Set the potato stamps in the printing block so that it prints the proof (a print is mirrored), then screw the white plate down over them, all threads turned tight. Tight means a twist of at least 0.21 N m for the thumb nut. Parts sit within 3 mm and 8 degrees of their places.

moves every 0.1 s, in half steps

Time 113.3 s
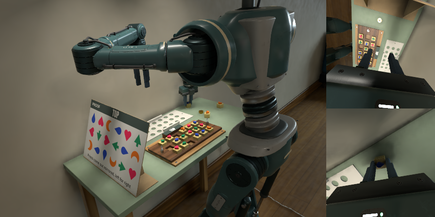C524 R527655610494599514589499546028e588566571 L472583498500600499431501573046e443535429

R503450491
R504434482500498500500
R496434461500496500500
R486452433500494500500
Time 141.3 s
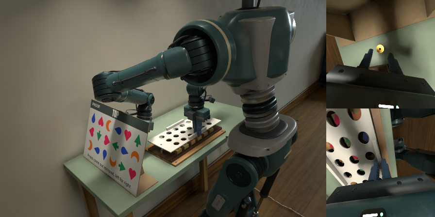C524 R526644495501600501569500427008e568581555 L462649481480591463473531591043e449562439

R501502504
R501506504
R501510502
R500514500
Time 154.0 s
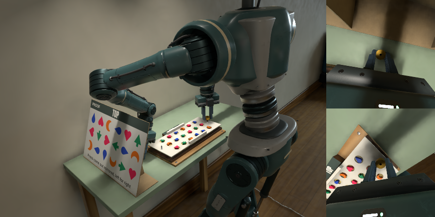C524 R544646536500600502597499523026e601562574 L460657477475594476431500573025e447559437

L516442516
L523426518
L530432515
L537452509
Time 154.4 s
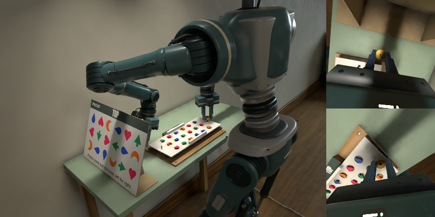C524 R544646536500600502597499523026e601562574 L466643480475594476431500573025e446553437

L554474503e506492525
L569492498e511504532
L576500494e514514535
L570504494
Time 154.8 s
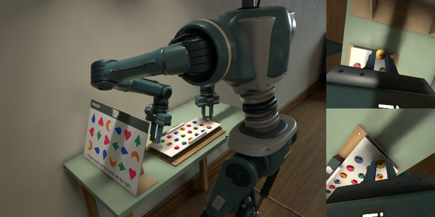C524 R544647536500600502597499523026e601562574 L480641480475594476431500573025e448553443

L547512497
L525518498
hold
hold
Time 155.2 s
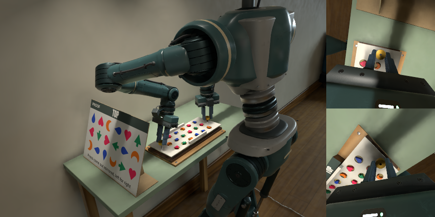C524 R544646536500600502597499523026e601562574 L485643480475594476431500573025e450556447

hold
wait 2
R500504500 L499502498
R500508500
R500510500 L499504498
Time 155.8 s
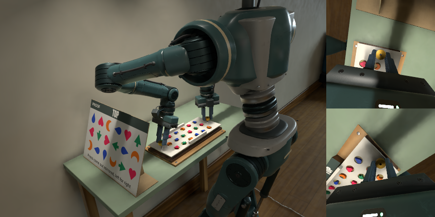C524 R544648536500600502597499523026e601562573 L485644479475594476431500573025e450557447

R500510500
L500506500
L500506500
L500508500
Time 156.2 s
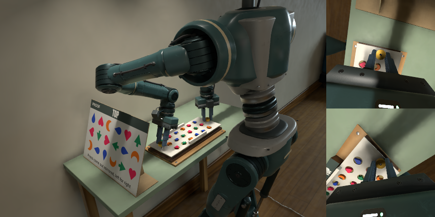C524 R544648536500600502597499523026e600563573 L485645479475594476431500573025e450557447

R500500500500502500504 L500508500
hold
hold
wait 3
L500504500
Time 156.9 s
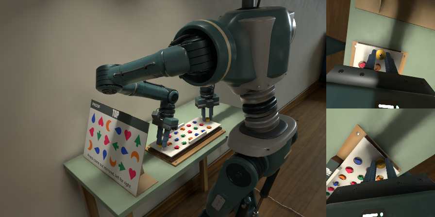C524 R544648536500600502597499523026e600563573 L485646479475594476431500573025e450558447

L500510500
L500512500
L500510500500500500511
hold
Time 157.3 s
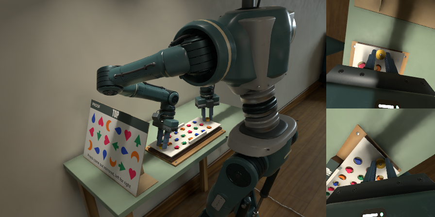C524 R544648536500600502597499523026e600563573 L485648479475594476431500573028e451559447

hold
hold
L503498501
L506484504
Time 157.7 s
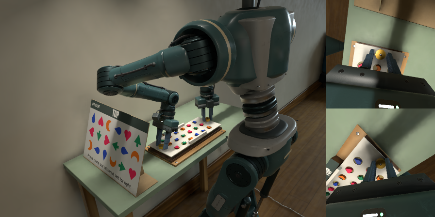C524 R544648536500600502597499523026e600563573 L485648479475594476431500573036e451559447

L509470508502500499508
L507466508505500496500
L506472504509500491500
L500486500515500482500
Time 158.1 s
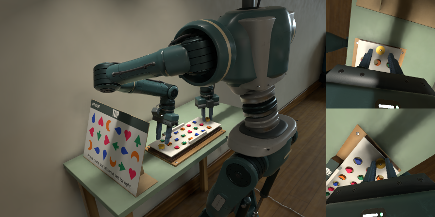C524 R544648536500600502597499523026e600563573 L487641481480596481431500573044e449556445

L495496497520500477500
L492500496521500476500
L494500496522500478500
L497500497517500482500e490490446
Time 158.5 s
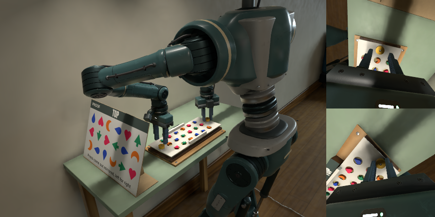C524 R544648536500600502597499523026e600563573 L485641480496600496431500572044e445554430

L497500497509500489500
L498500501504500494500
L500500500
hold
hold
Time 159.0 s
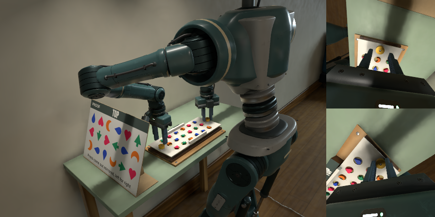C524 R544648536500600502597499523026e600563573 L485641480500600500431501573044e444553425

hold
L499510498500500500494
L501520497
L501526497
L502524499
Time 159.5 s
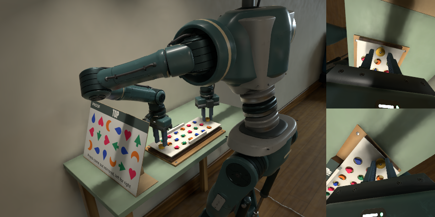C524 R544648536500600502597499523026e600563573 L485644479500600499431501572038e445555426

L502520499
L499516498
L497510499
L500506500
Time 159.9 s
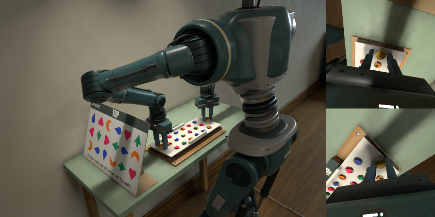C524 R544648536500600502597499523026e600563573 L485648479500600499431501573038e445557426

hold
hold
R500500500500500500490 L500500500500500500474
hold
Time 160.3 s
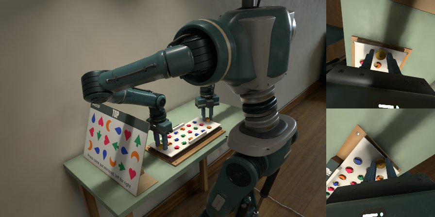C524 R544648536500600502597499523026e600563573 L485649479500600500431500573032e445557426

hold
hold
hold
hold
R500500500500506500500 L500500500500504500500
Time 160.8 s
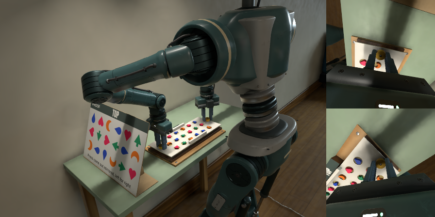C524 R544648536500600502597499523026e600563573 L485649479500600500431500573025e445557426

R500500500500542500500 L500500500500524500500
R500500500500580500500 L500500500500548500500
R500500500498598501500e513518494 L500500500500560500500
R500500500499602503500 L500500500500562500500
